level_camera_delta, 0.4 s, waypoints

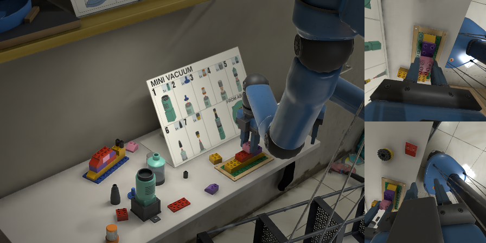R 428 1041 1544, 0 100 0, 94 0 -33, 44. L 247 1066 1528, 0 100 0, 66 0 -76, 30. Base. Camera 1132, 2 54 84, 100 -3 0

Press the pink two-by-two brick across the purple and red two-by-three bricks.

R499500501500500500500 L500519499500500500488 B500500500
